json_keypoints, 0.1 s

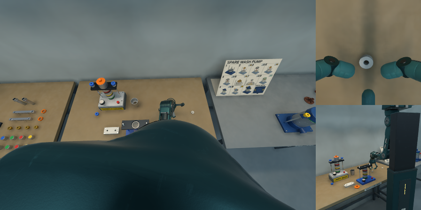R 462 46 41, 0 0 -100, -98 18 0, 38, tips 0 -28 136, 23 13 136, -24 14 136. Base. Camera 90 18 892, 43 13 -89, 29 -96 0
{"arm": {"points": [462.2, 45.4, 161.3, 491.1, 40.4, 41.4, 433.9, 50.9, 41.3], "thumb": [0.0, -28.0, 136.5], "index": [23.3, 13.5, 136.5], "middle": [-23.5, 13.6, 136.4]}, "base": [0.0, 0.0, 0.000]}

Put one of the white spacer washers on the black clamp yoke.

{"arm": {"points": [462.1, 45.6, 160.3, 491.1, 40.4, 40.4, 433.9, 50.9, 40.2], "thumb": [0.0, -27.8, 136.2], "index": [23.1, 13.9, 136.5], "middle": [-23.5, 14.2, 136.5]}, "base": [-0.1, 0.0, 0.000]}
